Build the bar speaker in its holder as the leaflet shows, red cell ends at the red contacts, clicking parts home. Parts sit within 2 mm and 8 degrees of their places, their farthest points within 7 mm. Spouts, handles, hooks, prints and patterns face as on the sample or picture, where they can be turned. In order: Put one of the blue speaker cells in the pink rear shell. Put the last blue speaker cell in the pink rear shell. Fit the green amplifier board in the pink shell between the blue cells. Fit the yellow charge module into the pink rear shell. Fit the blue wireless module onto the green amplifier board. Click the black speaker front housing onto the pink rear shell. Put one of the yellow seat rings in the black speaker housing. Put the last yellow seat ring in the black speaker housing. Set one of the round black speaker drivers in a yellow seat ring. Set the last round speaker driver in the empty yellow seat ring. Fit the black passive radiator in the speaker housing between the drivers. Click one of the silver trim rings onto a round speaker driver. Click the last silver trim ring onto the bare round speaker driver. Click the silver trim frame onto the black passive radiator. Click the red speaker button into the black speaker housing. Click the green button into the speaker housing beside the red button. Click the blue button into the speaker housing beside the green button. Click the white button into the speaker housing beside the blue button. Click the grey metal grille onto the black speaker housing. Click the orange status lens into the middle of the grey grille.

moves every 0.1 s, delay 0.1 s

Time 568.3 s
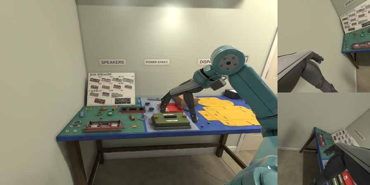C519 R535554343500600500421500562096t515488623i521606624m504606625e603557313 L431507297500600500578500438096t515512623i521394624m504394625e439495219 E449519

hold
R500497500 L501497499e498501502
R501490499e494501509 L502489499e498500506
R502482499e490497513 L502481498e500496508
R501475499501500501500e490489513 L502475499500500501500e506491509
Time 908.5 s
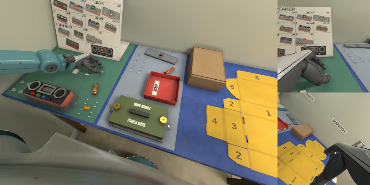C557 R625540250500600500530500595096t515488623i521606624m504606625e627550186 L447612357564577499497501400010t515471624i515435626m507457574e377540285 E518557

L500510499
hold
L500502500
hold
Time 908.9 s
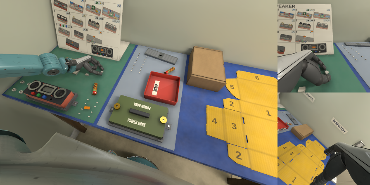C557 R625540250500600500530500595096t515488623i521606624m504606625e627550186 L447615357564576499498501400010t516471624i515435626m507457574e377542285 E518557

Li500501500
Lt499501501
Lt500497500i501506500
Lt500496500
Lt499495500i500506500
Li501506500
Lt499495500i501506500
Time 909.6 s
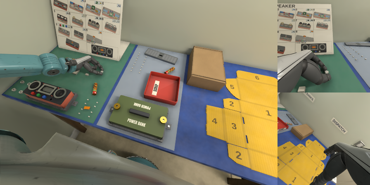C557 R625540250500600500530500595096t515488623i521606624m504606625e627550186 L447615357564576499498501400005t516469625i516440626m507457574e377542285 E518557

Lt499494500i501507500
Lt499497499i500504499
Lt499493498i501507497m500500498
Lt499493497i501508496m500500497
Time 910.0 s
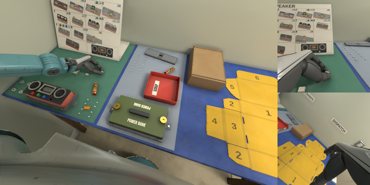C557 R625540250500600500530500595096t515488623i521606624m504606625e627550186 L447615357565576499498501400002t517467625i516443627m507457574e377542285 E518557

Lt499490497i501509497m500500497
Li501508498m500500497
Lm500500497
hold
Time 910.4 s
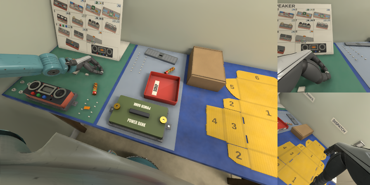C557 R625540250500600500530500595096t515488623i521606624m504606625e627550186 L448615357565576499498501400001t517467625i516445626m507457571e377542285 E518557

L500501500500500501500m500500497
L501497500500500506500
L501494500500500511500m500500497
L502493501500500516500t500492498i501507498
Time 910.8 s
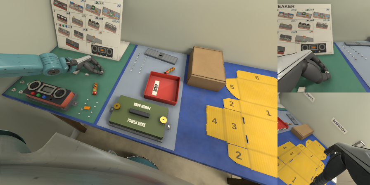C557 R625540250500600500530500595096t515488623i521606624m504606625e627550186 L448615357562578499498501400001t516467625i516444626m507457568e377542285 E518557

L503495500501500518500t501494499i501506498m500499499
L504497500501500519500m500499501
L504498500501500519500e509496514
L504497500500500519500t501493498e511493517
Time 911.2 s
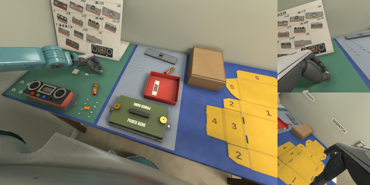C557 R625540250500600500530500595096t515488623i521606624m504606625e627550186 L448613357541591500498501400002t515467625i516444626m507456566e378541287 E518557

L504497500500500519500
L503499500501500519500
L504499500501500519500
L504499500500500519500
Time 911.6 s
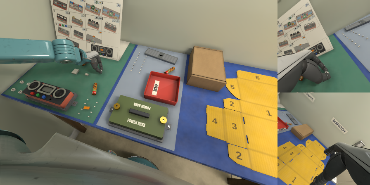C557 R625540250500600500530500595096t515488623i521606624m504606625e627550186 L448612357515599500498501400002t515467625i516444626m507456567e383539294 E518557

L504500500500500519500
L503501499501500519500
L503501500501500519500
L504501500500500519500
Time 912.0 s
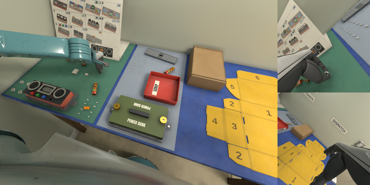C557 R625540250500600500530500595096t515488623i521606624m504606625e627550186 L449612357487599501498501400002t515467625i516444626m507456567e391538303 E518557

L504501500500500520500
L504502500501500520500t502493498m500501501e531497520
L503503500501500519500e534497519
L503503500501500519500
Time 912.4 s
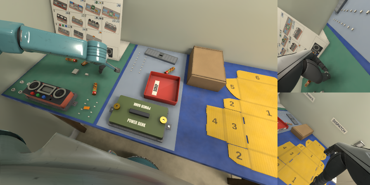C557 R625540250500600500530500595096t515488623i521606624m504606625e627550186 L449612357460592502497501400001t515467625i516444626m507456567e403537312 E518557

L503503500500499519500
L503504499500499519500
L503504499501500518500
L503504500501500516500
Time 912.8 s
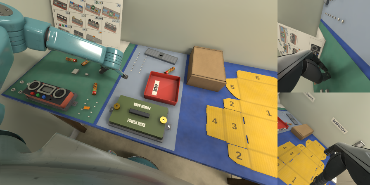C557 R625540250500600500530500595096t515488623i521606624m504606625e627550186 L449613357436577501498500400001t516466625i516444626m507457568e417538318 E518557

L503504500500500512500
L501503500500500507500
L500501500
hold
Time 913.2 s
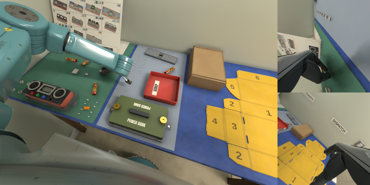C557 R625540250500600500530500595096t515488623i521606624m504606625e627550186 L450614357424565502498500400001t516466625i516444626m507457568e426541321 E518557

hold
L500502500
L500503500
L500503500
